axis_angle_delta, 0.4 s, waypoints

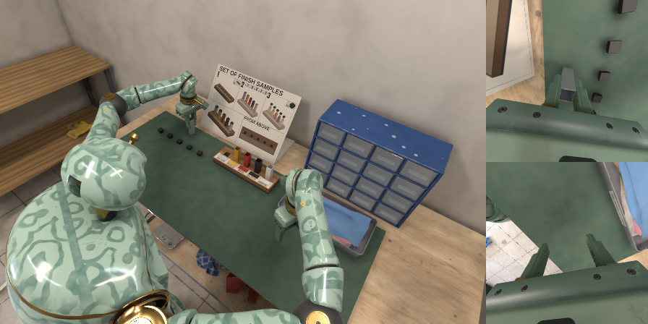R 505 -162 162, -1 0 -100, 100 0 -1, 66. L 510 527 70, 0 0 -100, -97 -24 0, 20. Base. Camera 137 -433 884, 40 57 -72, 85 -53 5

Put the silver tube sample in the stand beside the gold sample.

right position: 0.0 0.0 0.0
left position: 0.6 -2.7 4.0; gripper: 1.4
base: 0.0 0.0 0.0
